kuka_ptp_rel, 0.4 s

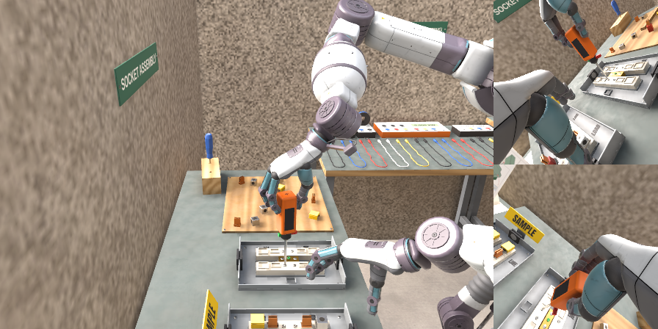R joints 128 12 -116 105 61 -62 92, 682 157 1071, 4 -4 -100, 98 21 3, 36, tips 17 29 153, 34 84 154, 10 88 154. L joints 62 89 -70 131 25 -26 50, 556 345 972, 32 -4 -95, -84 45 -30, 119, tips 22 14 152, 30 -130 154, 6 -130 154. Torso joints 515. Base. Camera 698 1068 1592, 8 -91 -41, -100 -9 -1

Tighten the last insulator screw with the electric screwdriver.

R: GRIP(20.8)
R: SET_thumb({thumb_x 0.5, thumb_y -1.4, thumb_z 0.7})
R: SET_index({index_x -0.6, index_y 1.5, index_z 0.7})
L: PTP_REL {A1 0.01, A2 -0.05, A3 0.00, A4 -0.01, A5 0.04, A6 -0.06, A7 -0.04}
